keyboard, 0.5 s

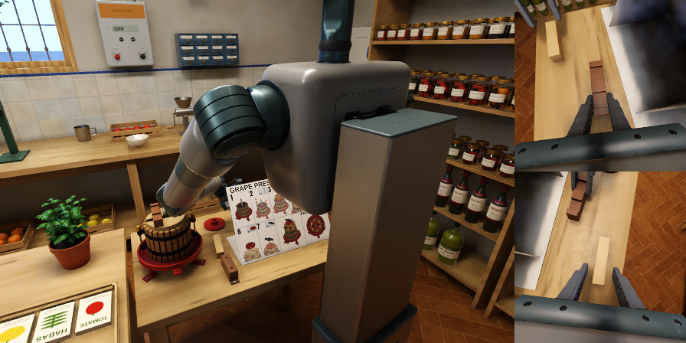R 108 707 1305, -32 93 -17, -46 0 89, 54. L -55 747 1130, 50 85 18, 34 0 -94, 30. Base. Camera 1528, 0 40 91, 100 1 0

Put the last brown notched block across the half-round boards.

L> a41 r72 s5 k1 q7 j1 x30
